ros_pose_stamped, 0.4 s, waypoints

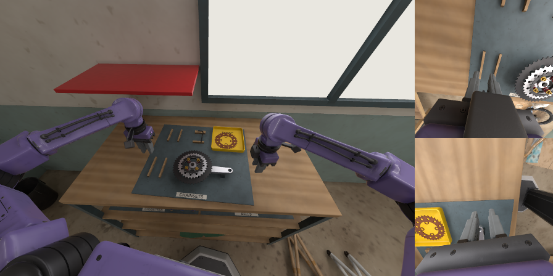R 467 -112 123, 0 0 -100, -96 -26 0, 24. L 451 360 123, 0 0 -100, 11 -99 0, 22. Base. Head 13 46. Camera 129 18 596, 68 15 -72, 22 -98 0
right_pose: {position: {x: 0.4673, y: -0.1117, z: 0.1226}, orientation: {x: -0.795, y: 0.606, z: -0.001, w: 0.002}}
right_gripper: {position: 0.0242}
left_pose: {position: {x: 0.4507, y: 0.3598, z: 0.1225}, orientation: {x: 0.998, y: 0.056, z: 0.000, w: 0.001}}
left_gripper: {position: 0.0224}
base: {forward: 0.0000, left: 0.0000, turn_left: 0.000}
head: {pan: 0.220, tilt: 0.800}

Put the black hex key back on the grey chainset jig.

finished: true
